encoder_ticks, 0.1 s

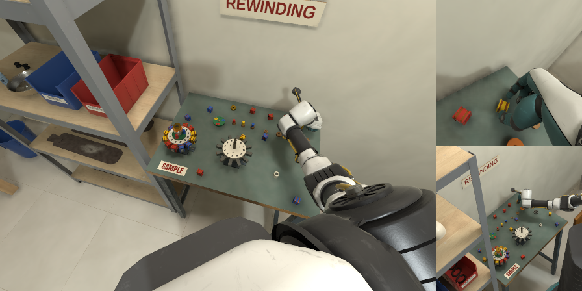R joints 16 33 56 -9 -60 106, 436 -635 833, 33 -7 -94, -21 -98 0, 15, tips 15 26 125, 15 68 126, 6 44 74, -10 40 67, -21 39 60. Torso joints 437. Base. Head -25 55. Camera 57 -36 1529, 51 -23 -82, -42 -91 0
2229,2420,2681,1948,1364,3259,15,15,26,125,15,68,126,6,44,74,-10,40,67,-21,39,60,437,0,0,2048,1767,2677

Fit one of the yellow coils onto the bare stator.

2239,2412,2650,1933,1389,3271,8,15,30,124,15,63,126,6,44,74,-10,40,66,-21,39,59,437,0,0,2048,1768,2677
